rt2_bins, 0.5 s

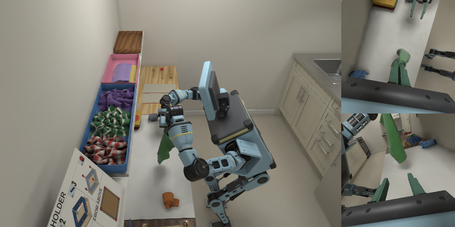R 474 -192 170, 2 94 -34, 100 -2 -2, 51. L 484 96 367, 20 -33 -92, -98 -6 -19, 3. Base. Camera 532 1171 1348, -5 -78 -62, -100 5 2

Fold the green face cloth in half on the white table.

0 128 128 128 128 128 128 136 128 128 128 128 128 128 244 128 128 128
